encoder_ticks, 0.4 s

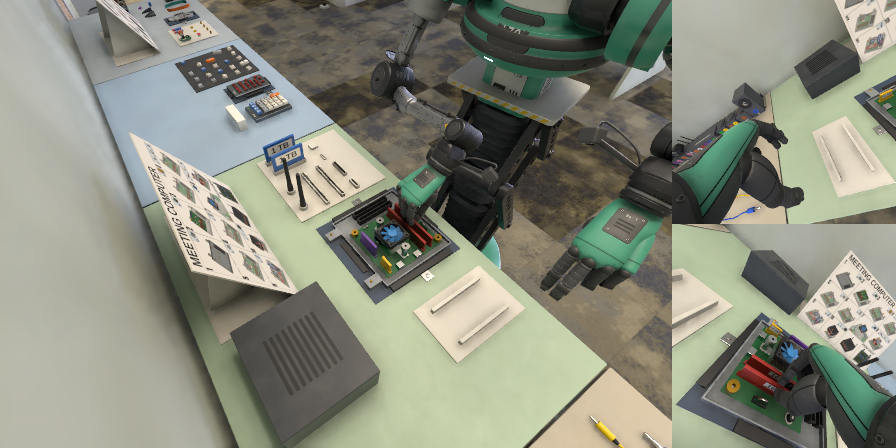R joints 23 14 -65 108 -14 -94 74, 378 26 45, 6 -2 -100, 98 -19 6, 0, tips 15 38 124, 16 54 125, 6 45 63, -10 43 56, -22 42 51. L joints -6 57 12 129 49 -79 26, 413 328 212, 0 -1 -100, -100 1 0, 68, tips 15 -5 125, 23 -88 126, 6 -89 126, -10 -40 66, -21 -39 59. Torso joints 380. Base. Camera 846 295 703, -39 -47 -79, -72 69 -5
2310,2208,1305,3274,1892,975,2892,0,15,38,124,16,54,125,6,45,63,-10,43,56,-22,42,51,1975,2701,2188,3518,2607,1154,2349,68,15,-5,125,23,-88,126,6,-89,126,-10,-40,66,-21,-39,59,380,0,0,2048

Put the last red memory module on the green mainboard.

2297,2222,1312,3287,1894,1000,2907,0,19,53,118,19,38,119,6,45,63,-10,43,56,-22,42,51,1974,2701,2188,3517,2608,1155,2348,68,15,-5,125,23,-88,126,6,-89,126,-10,-40,66,-21,-39,59,380,0,0,2048
